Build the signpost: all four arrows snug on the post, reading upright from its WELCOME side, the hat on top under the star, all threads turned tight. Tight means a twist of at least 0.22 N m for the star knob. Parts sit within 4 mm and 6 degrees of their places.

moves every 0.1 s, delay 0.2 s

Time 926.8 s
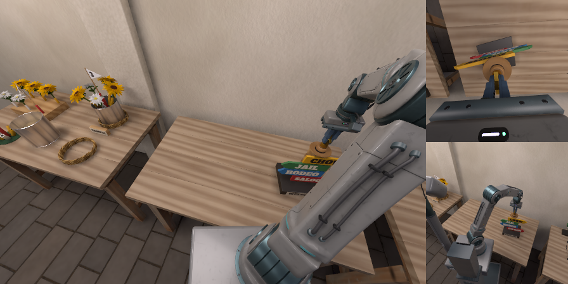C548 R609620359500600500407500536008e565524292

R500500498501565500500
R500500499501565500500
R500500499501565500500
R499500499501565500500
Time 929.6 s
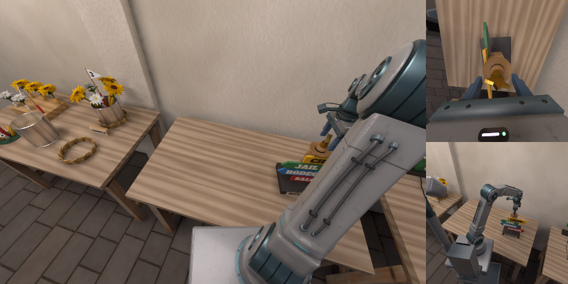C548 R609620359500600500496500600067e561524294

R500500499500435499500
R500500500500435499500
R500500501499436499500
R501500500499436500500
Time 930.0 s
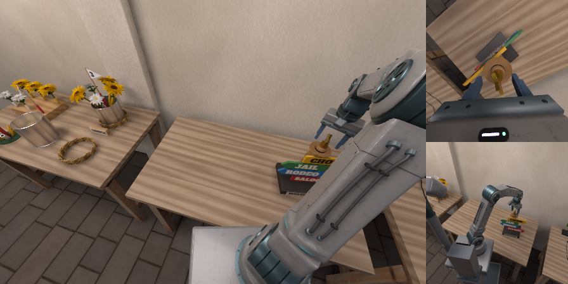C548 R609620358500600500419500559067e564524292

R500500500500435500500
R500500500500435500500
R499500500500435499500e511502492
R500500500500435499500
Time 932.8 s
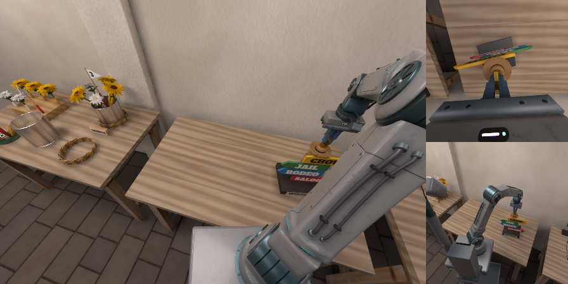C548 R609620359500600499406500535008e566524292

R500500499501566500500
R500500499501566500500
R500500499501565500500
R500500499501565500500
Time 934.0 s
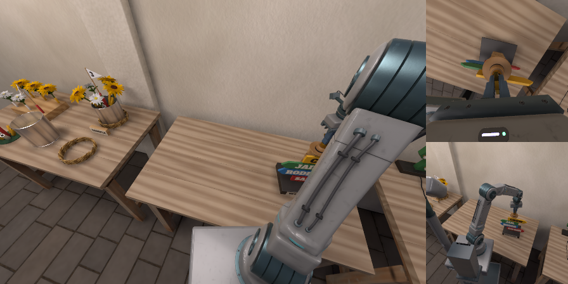C548 R609620358500600499600501509008e557524298

R500500500501517499500
hold
hold
R501500500501475499540
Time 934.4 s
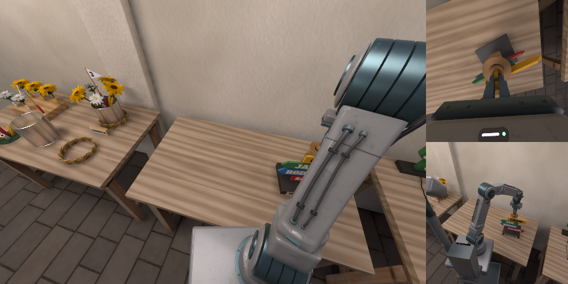C548 R609620358499600499588500452008e555524300

R501500500501450499540
R501500500501436499540e509498491
R500500500501435499540
R500500500501435499540
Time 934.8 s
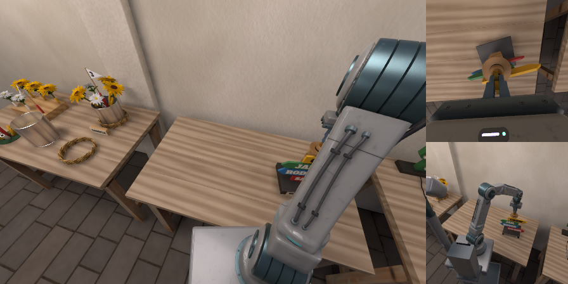C548 R609620358499600499598500482008e556524299

R500500500500435499529
R500500500500435500500
R501500500500435500500
R500500500500435500500
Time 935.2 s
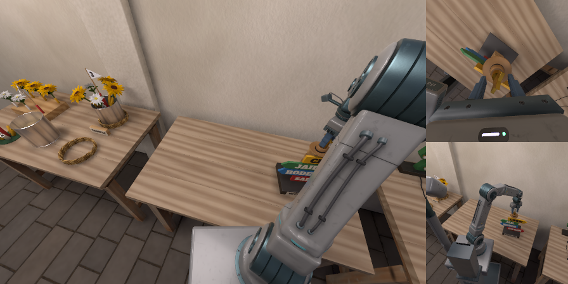C548 R609620358500600500576500565048e559524296

R500500500500435499500
R500500500500435499500e509501493
R500500500500435499500
R500500500499435499500
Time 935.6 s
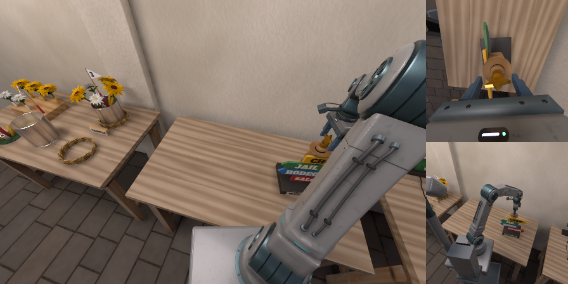C548 R609620358500600500496500600067e562524294

R499500500499435499500
R500500500499435500500
R500500500500435500500
R501500500500435500500e511501493
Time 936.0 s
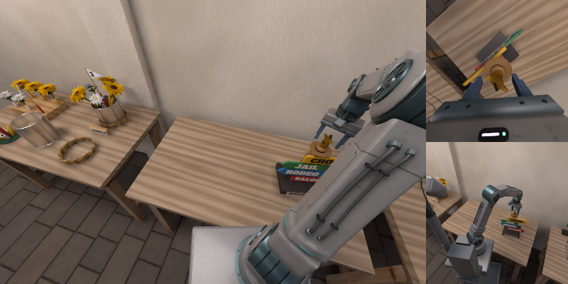C548 R609620359501600500419500559067e565524292

R500500500500435499500
R500500500500436499500
R499500500500436499500
R499500500499435499500
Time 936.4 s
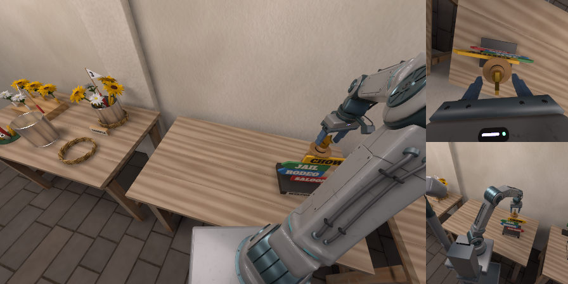C548 R609620358500600500404500473067e569525289

R500500499499435499500e513504492
R500500500500435500500
R501500500500435500500
R500500500500435500500
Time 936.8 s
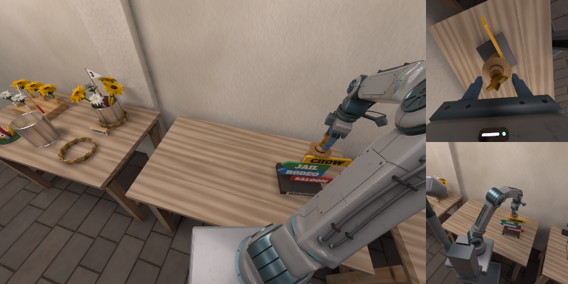C548 R609620358500600500460500408067e572525287

R500500500500435499500
R500500500500435499500
R500500500500443499460
R500500500500485500460
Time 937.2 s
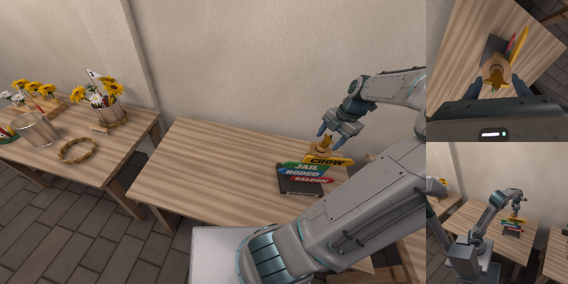C548 R609620358500600500547500412067e578527283

R500500500500532501460
R499500500500559501463e488495507
R500500500500565500500
R501500499500566500500
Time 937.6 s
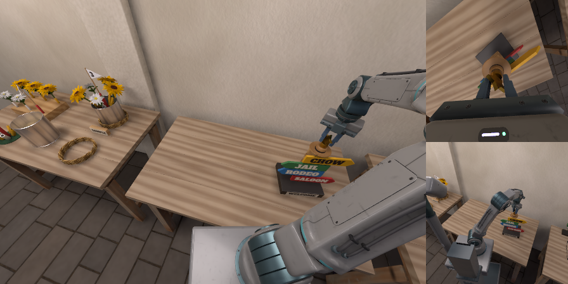C548 R609620358500600500569500427027e579528283

R501500499501566501500
R500500499501565501500
R500500499501565501500
R500500499501565501500
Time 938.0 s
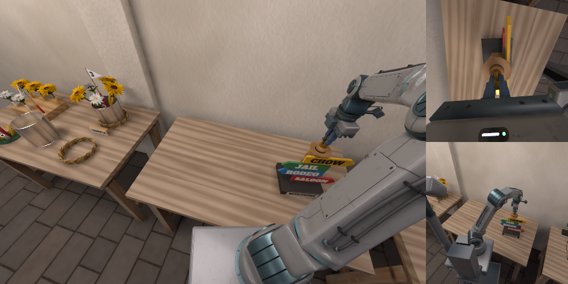C548 R609620358500600499486499401008e574526286

R500500499501565501500
R500500499502565500500
R500500499502565500500e492498503
R500500499501565500500
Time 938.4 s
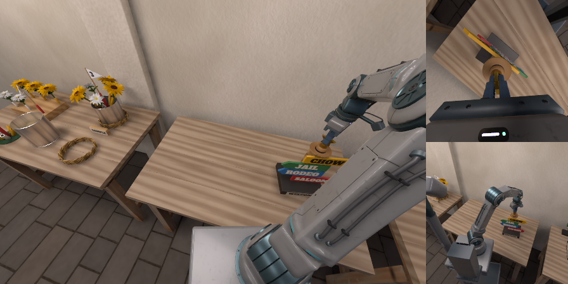C548 R609620359500600499414499449008e569525289

R500500499501566500500
R500500499501566500500
R500500499501565500500
R500500499501565500500
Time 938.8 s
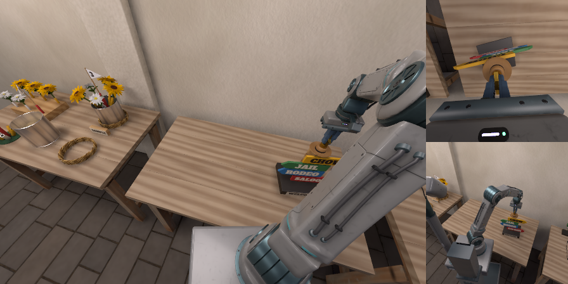C548 R609620359500600499407500536008e566524292

R500500499501565500500
R500500499501565500500
R500500499501565500500e494499502
R500500499501565500500
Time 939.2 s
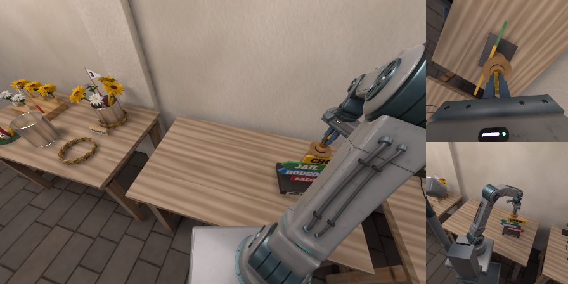C548 R609620359500600499470501595008e563524294

R500500499501565500500
R500500499501565500500
R500500499501565500500
R500500500501565500500
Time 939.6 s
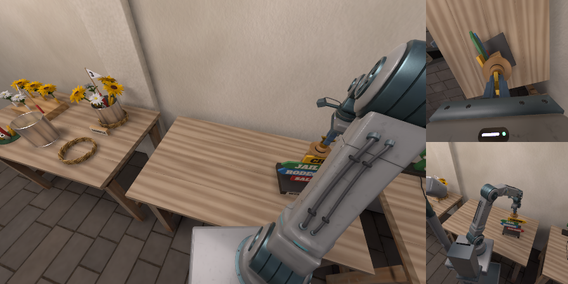C548 R609620359500600499555501583008e560524296

R500500500501565500500
R500500500501565500500
R500500500501561500500e495499502
R500500500501541499500
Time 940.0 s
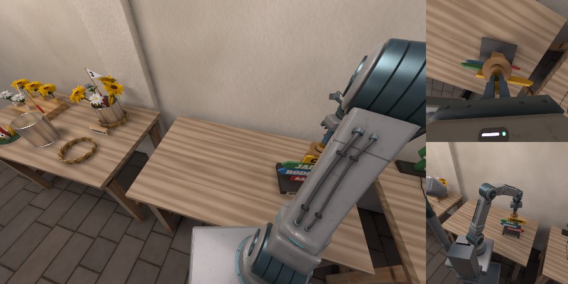C548 R609620359500600499600501509008e557524299

hold
R500500500501503499500
hold
hold
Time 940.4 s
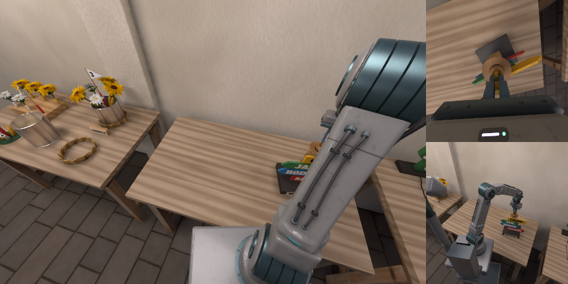C548 R608620359499600499588500452008e556524300

R500500500501475499540
R501500500501450499540
R501500500501436499540
R500500500500435499518
R500500500500435499500
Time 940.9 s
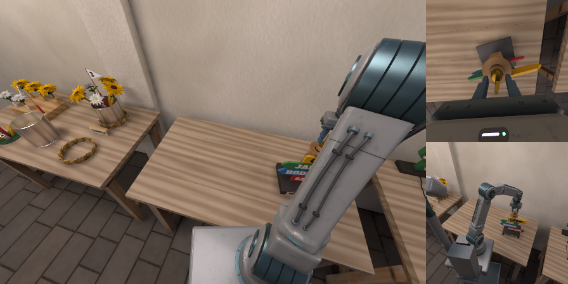C548 R609620359500600500598500482049e557524299

R500500500500435500500
R500500500499435500500
R500500500499435499500
R500500500500435499500
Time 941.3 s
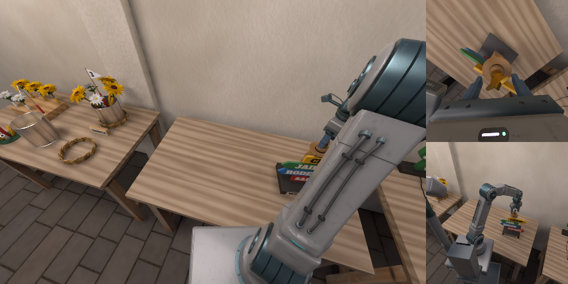C548 R609620358500600500576500566067e559524297

R500500500500435500500e510500492
R500500500499435500500
R500500500499435500500
R500500500500435499500
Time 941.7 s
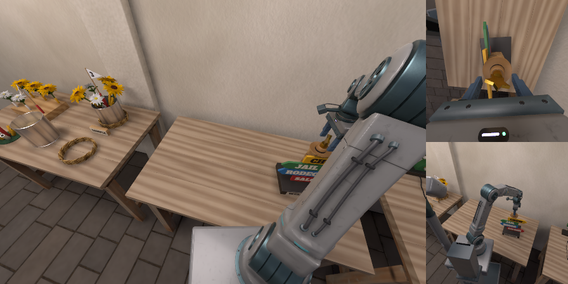C548 R609620359500600500496500600067e562524294

R500500500500442499460
R500500500500473500460
R500500500500507501460
R500500500500528500473
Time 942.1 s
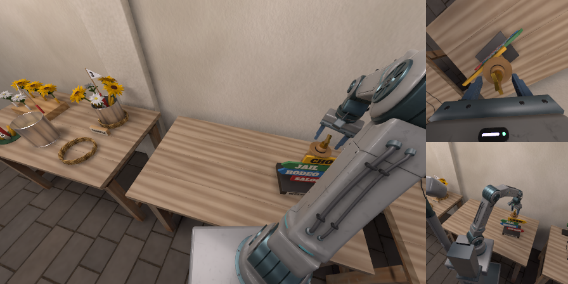C548 R609621359500600500421500561058e565524292

R500499500500532500500
R501499500500529500500
R501499500500525500500
R501499500501522500500
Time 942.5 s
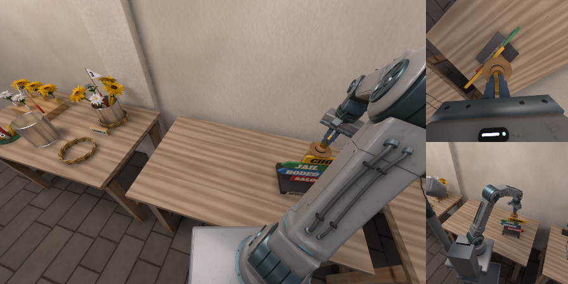C548 R609621359500600500436500577008e564524293

R501499499501522500500
R501499499501522500500
R501499499501521500500
R500499499501521500500
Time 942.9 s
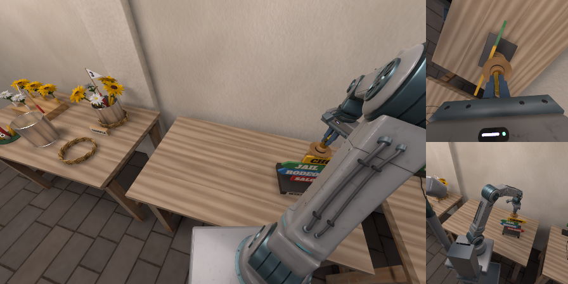C548 R609621358500600500464500593008e563524294

R500499499501521500500e500500499
R501499499501522500500
R501499499501522500500
R501499499501521500500
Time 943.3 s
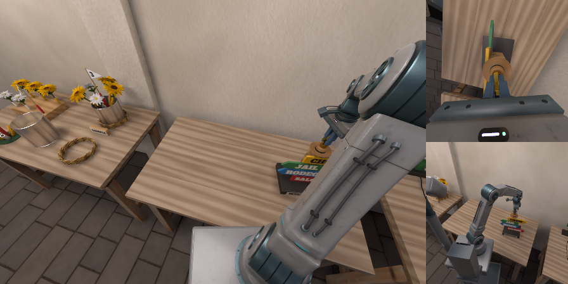C548 R608621358500600499493501600008e562524294

R501499499501521500500
R500500499500499500500
hold
hold
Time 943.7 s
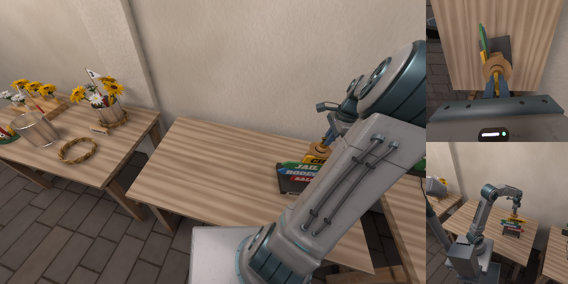C548 R609621359500600499521501598008e561524295

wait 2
R500500499500501500500
R500500499500503500500
hold
R500500499500503500500
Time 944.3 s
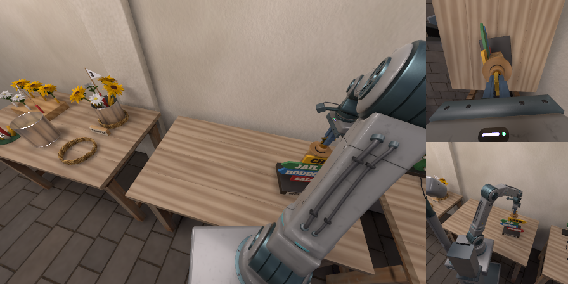C548 R608621359500600499515501599008e561524295

hold
hold
R500500499500502500532
hold
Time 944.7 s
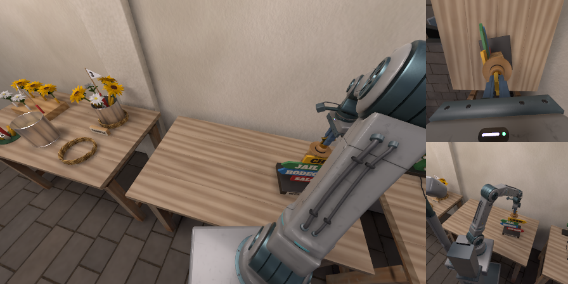C548 R608621359500600499517501599008e561524295

hold
hold
R500498501
R500488500
R500476499
